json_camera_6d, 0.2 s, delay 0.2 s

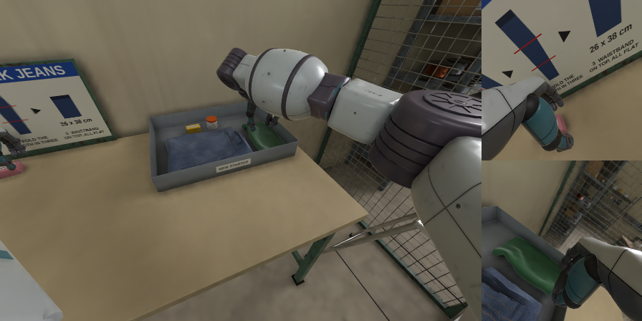R 80 -141 719, 1 74 67, 89 -31 33, 50, tips 21 23 153, 30 93 155, 6 94 155. L -860 -9 696, 0 75 66, 46 59 -67, 69, tips 22 -13 153, 30 -102 155, 6 -102 154. Base. Head 29 41. Camera 1321, 0 -75 -66
{"right": {"position": [0.080, -0.141, 0.719], "rotation": [-0.454, -0.598, 0.660, 0.891, -0.312, 0.330], "gripper": 0.050, "thumb": [0.021, 0.023, 0.153], "index": [0.030, 0.093, 0.155], "middle": [0.006, 0.094, 0.155]}, "left": {"position": [-0.860, -0.009, 0.696], "rotation": [0.890, -0.305, 0.339, 0.456, 0.589, -0.667], "gripper": 0.069, "thumb": [0.022, -0.013, 0.153], "index": [0.030, -0.102, 0.155], "middle": [0.006, -0.102, 0.154]}, "base": [0.000, 0.000, 0.000], "head": [0.498, 0.721]}

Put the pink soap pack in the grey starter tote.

{"right": {"position": [0.080, -0.141, 0.718], "rotation": [-0.454, -0.598, 0.660, 0.891, -0.312, 0.330], "gripper": 0.050, "thumb": [0.021, 0.022, 0.153], "index": [0.030, 0.093, 0.155], "middle": [0.006, 0.094, 0.155]}, "left": {"position": [-0.904, 0.001, 0.691], "rotation": [0.875, -0.320, 0.364, 0.484, 0.581, -0.654], "gripper": 0.069, "thumb": [0.021, -0.014, 0.153], "index": [0.030, -0.102, 0.155], "middle": [0.006, -0.103, 0.154]}, "base": [0.000, 0.000, 0.000], "head": [0.497, 0.722]}
